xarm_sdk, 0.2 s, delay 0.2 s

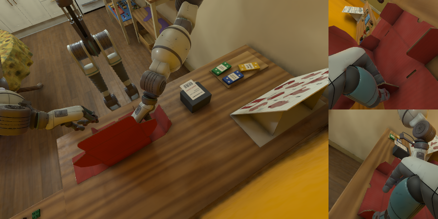R 485 -177 112, 1 9 -100, 8 99 9, 32, tips 21 22 153, 22 94 155, 8 55 93. L 637 38 38, 38 1 -93, -4 100 -1, 0, tips 22 -50 153, 25 -67 155, 9 -56 79. Base. Camera 952 35 688, -49 18 -85, 50 86 -11
right.set_servo_cartesian([485.2, -177.4, 112.0, 174.7, 0.1, 175.6])
right.set_gripper_position(225)
right.move_thumb(21.4, 22.1, 153.2)
right.move_index(21.7, 93.5, 154.9)
right.move_middle(8.4, 54.5, 93.2)
left.set_servo_cartesian([637.2, 37.5, 38.1, -179.6, 22.3, -177.3])
left.set_gripper_position(0)
left.move_thumb(21.8, -49.9, 152.9)
left.move_index(25.4, -67.0, 154.7)
left.move_middle(8.7, -56.2, 78.8)
base.move(0.0, 0.0, 0.0)

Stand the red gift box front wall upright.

right.set_servo_cartesian([485.9, -177.1, 105.2, 174.7, 0.0, 175.6])
right.set_gripper_position(144)
right.move_thumb(21.3, 30.5, 153.3)
right.move_index(23.0, 85.1, 154.9)
right.move_middle(8.3, 54.4, 93.4)
left.set_servo_cartesian([636.5, 38.4, 31.6, -179.9, 22.0, -177.4])
left.move_thumb(30.8, -68.2, 146.5)
left.move_index(27.5, -50.3, 148.1)
left.move_middle(8.7, -56.3, 78.8)
